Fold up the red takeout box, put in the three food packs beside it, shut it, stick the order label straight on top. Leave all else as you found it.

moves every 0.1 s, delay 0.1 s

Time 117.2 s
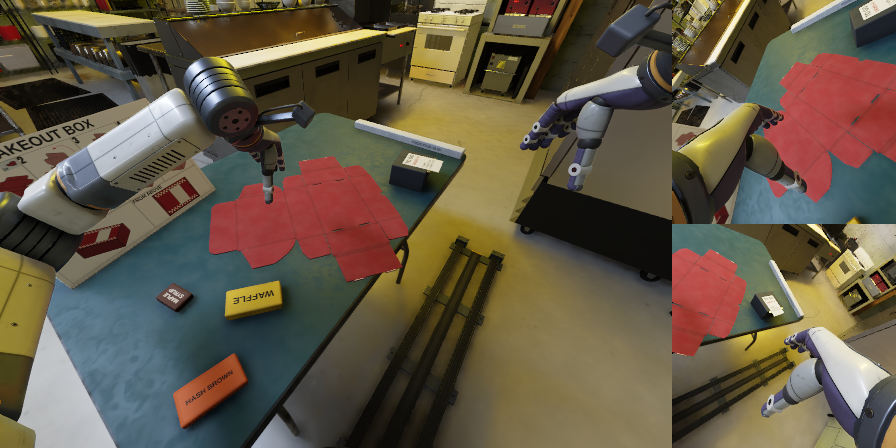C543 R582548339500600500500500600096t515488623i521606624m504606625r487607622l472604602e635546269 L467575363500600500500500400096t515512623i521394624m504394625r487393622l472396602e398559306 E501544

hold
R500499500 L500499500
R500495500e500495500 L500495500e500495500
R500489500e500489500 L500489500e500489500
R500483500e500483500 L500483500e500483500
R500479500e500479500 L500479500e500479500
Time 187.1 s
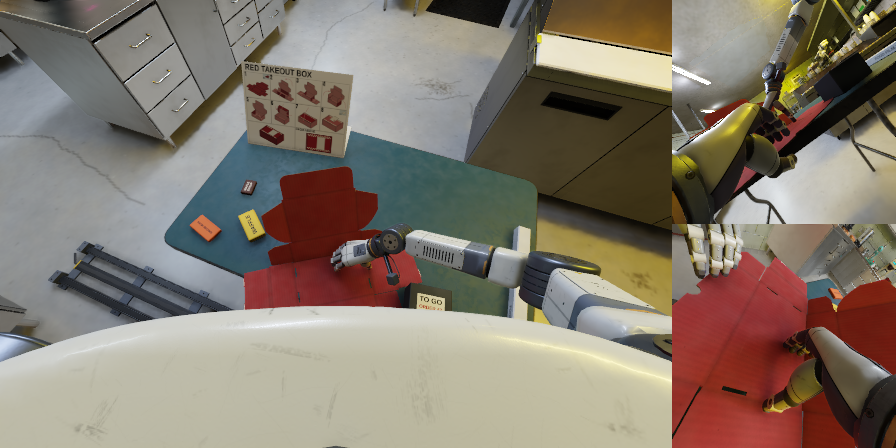C562 R513698317498600501400498497089t515493624i521598626m505596624r488599622l472599605e597610282 L494700267548564560460577450031t515476624i521430625m504431625r488429622l472428609e431620198 E500562

Rm498507502
Rt500505501
Rm498507502 L499500501
Rt500505501m498507502
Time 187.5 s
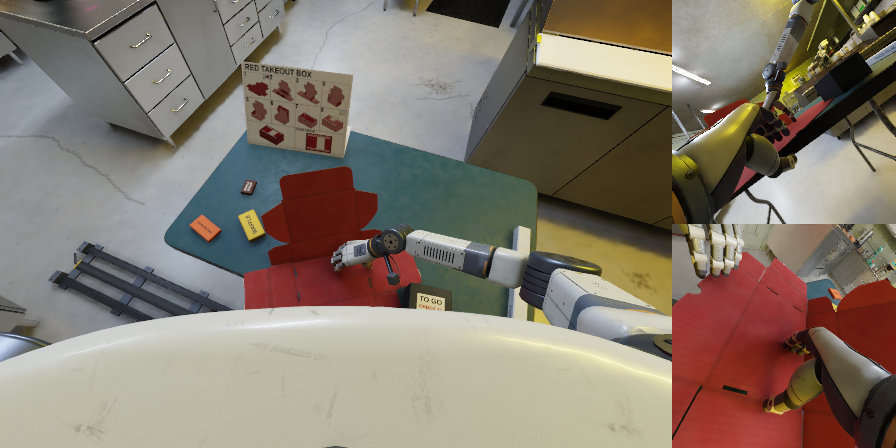C562 R513698317498600502400498497089t515494624i521599625m505597625r488599622l472599605e597610282 L494700267548564560460577450031t515476624i521430625m504431625r488429622l472428609e431620198 E500562

Rm498508502
R500501502500500500500t500505501
hold
Rt500504501m498508500
Rm500499499
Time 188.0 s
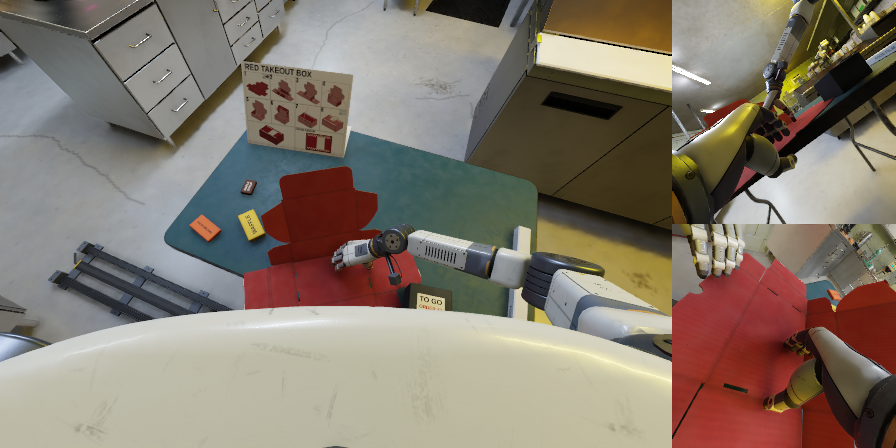C562 R513697317497600502400497497091t516495624i521599625m503604627r488599622l472599605e598609281 L494700266548564560460577450031t515476624i521430625m504431625r488429622l472428609e431619197 E500562

Rt499504501m500497499
Rm501496499
R500505499499501499500m501495499 L501500500
R501511498498501498500t499504501m501496500 L503500500
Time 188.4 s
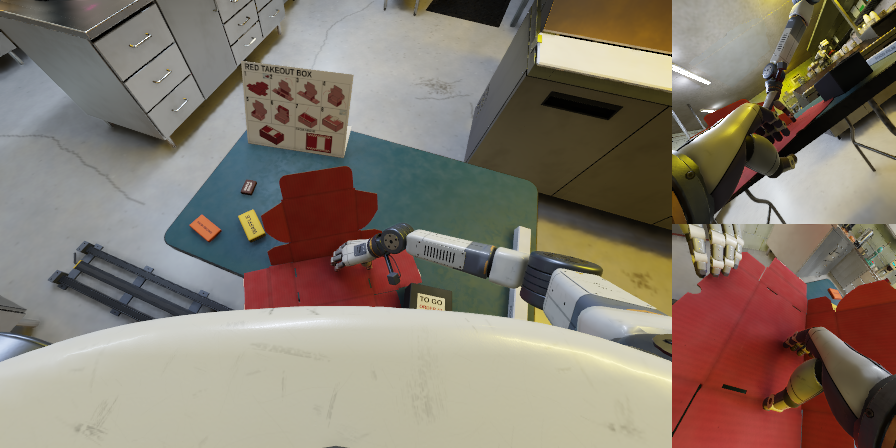C562 R513698317498600501400498497090t516495624i521599625m503602625r488599622l472599605e597609282 L494700266548564560460577450031t515476624i521430625m504431625r488429622l472428609e431619197 E500562

R502513497m500496500 L503500499
hold
R504513497499500498500
Rt499507502m501497502
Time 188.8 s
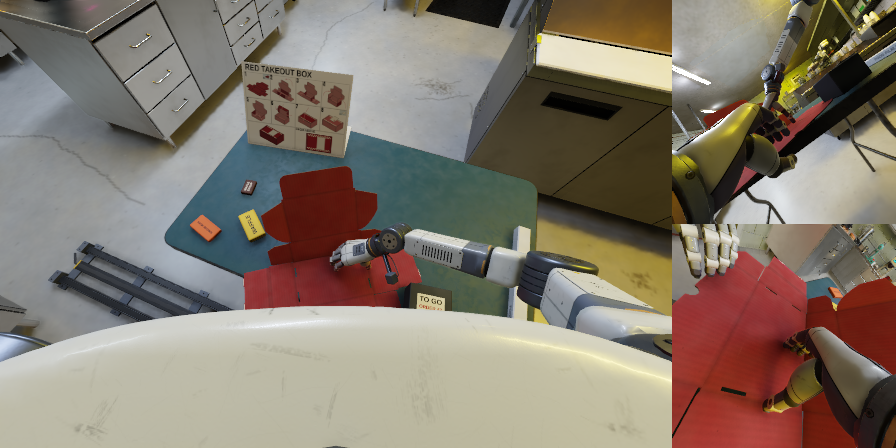C562 R513698318499600501400499498091t515493624i520598626m503600624r488599622l472599605e597610283 L495700267548564560460577450031t515476624i521430625m504431625r488429622l472428609e431619198 E500562

hold
Rt499508501m501496502 L500500505
Ri501501500m501496503 L501500519
L502499533498500502500
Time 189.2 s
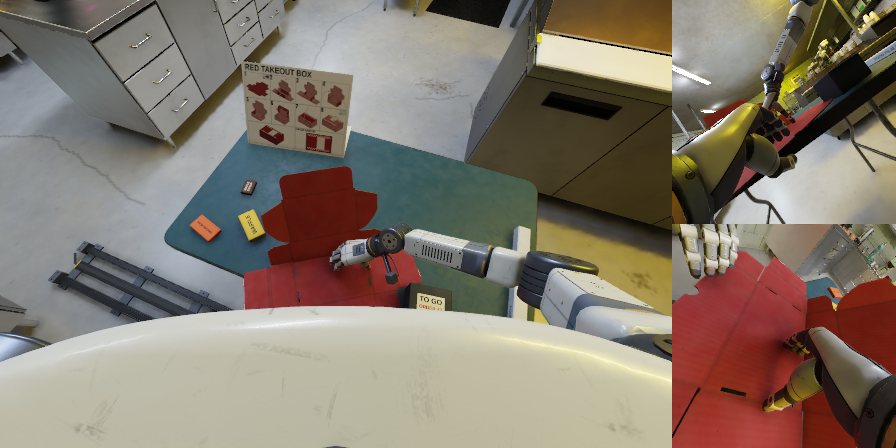C562 R513698318499600501400499498090t515493624i521598626m504599624r488599622l472599605e596610282 L495700267548564560460577450031t515476624i521430625m504431625r488429622l472428609e431620198 E500562

Rt499509501 L502495532493500506500
L502491521487500511500
L501484511484500513500
Rt499510502 L501479512484499513500
